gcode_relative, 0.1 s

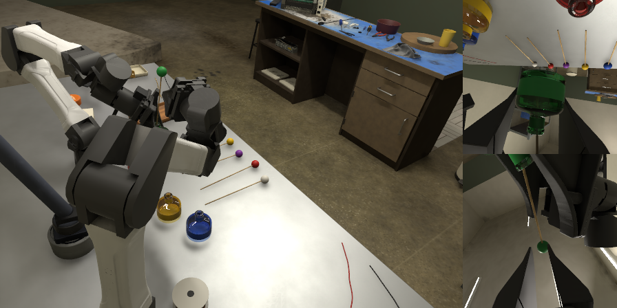R 270 114 281, -13 97 22, -97 -17 19, 23. L 245 145 151, 78 -29 -55, 36 93 1, 61. Camera 76 -588 659, 38 71 -60, 90 -42 7

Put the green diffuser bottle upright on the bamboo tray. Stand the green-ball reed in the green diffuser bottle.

T1 G91 G1 X2.1 Y-13.4 Z0.2 A-2.1 B-0.1 C0.3 S22.6
T2 G91 G1 X0.0 Y-0.1 Z0.0 A0.0 B0.0 C0.0 S51.4
